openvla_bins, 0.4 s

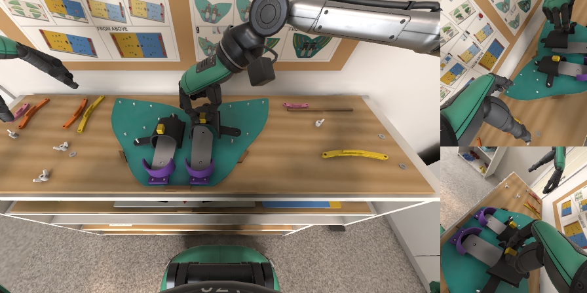R -43 -71 375, -4 54 84, -100 -3 -3, 9, tips 15 32 124, 23 56 126, 7 57 125, -10 42 56, -22 41 51. L -348 -96 313, 0 57 82, -53 69 -49, 96, tips 15 12 123, 21 -106 124, 4 -106 125, -13 -107 122, -28 -104 102. Base. Head 0 43. Camera 392, 0 -58 -82

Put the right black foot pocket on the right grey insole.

124 130 130 129 127 126 0 128 128 128 128 128 128 128 128 128 128 128 128 128 128 128 128 128 128 128 128 128 255 128 128 128 128 128 128 128 128 128 128 128 128 128 128 128 128 128 128 128 128
